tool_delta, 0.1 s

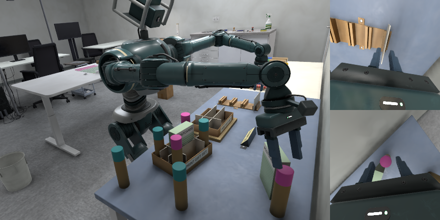R 273 340 416, 15 94 -30, -91 0 -42, 59. L 490 409 1111, -1 100 0, 81 0 -59, 24. Base. Camera 527, -3 41 91, 100 8 0

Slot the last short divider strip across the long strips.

R500500500 L499501506499500499500 B500500500
